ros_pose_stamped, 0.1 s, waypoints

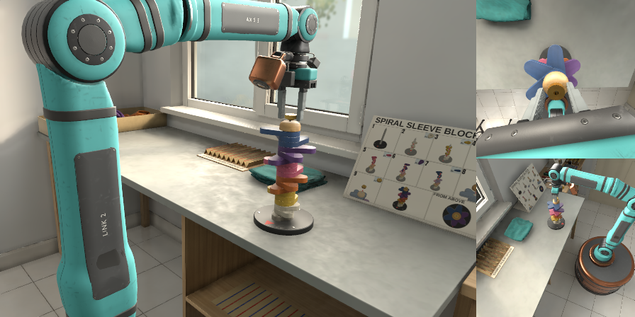R 580 15 307, 0 -1 -100, 23 -97 0, 42. Base. Camera -186 -596 467, 66 70 -28, 73 -68 3
pose: {position: {x: 0.5799, y: 0.0155, z: 0.3066}, orientation: {x: 0.993, y: 0.118, z: -0.002, w: 0.002}}
gripper: {position: 0.0425}
base: {forward: 0.0000, left: 0.0000, turn_left: 0.000}

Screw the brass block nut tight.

pose: {position: {x: 0.5790, y: 0.0151, z: 0.3073}, orientation: {x: 0.992, y: 0.126, z: -0.002, w: -0.002}}
base: {forward: 0.0006, left: 0.0001, turn_left: -0.001}
